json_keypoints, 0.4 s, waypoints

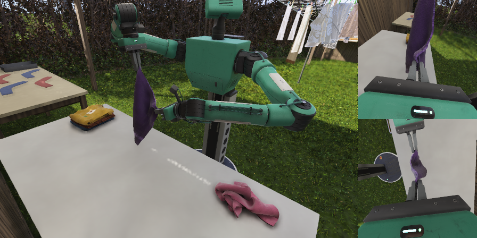R 583 -88 1253, 0 20 -98, 100 -1 0, 4. L 584 36 1084, 0 -94 -35, -100 0 0, 7. Base. Camera 1100 567 1461, -68 -54 -49, -64 77 3
{"right": {"points": [583.0, -112.2, 1370.6, 570.4, -87.8, 1253.1, 594.9, -88.0, 1253.0]}, "left": {"points": [584.5, 148.7, 1125.8, 570.8, 36.3, 1083.6, 597.6, 36.2, 1083.7]}, "base": [0.0, 0.0, 0.000]}

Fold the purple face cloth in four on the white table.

{"right": {"points": [582.5, -113.3, 1372.7, 572.1, -89.3, 1255.1, 592.5, -89.4, 1255.1]}, "left": {"points": [585.0, 144.2, 1123.8, 571.2, 31.8, 1081.7, 598.6, 31.8, 1081.8]}, "base": [0.1, -0.2, 0.000]}
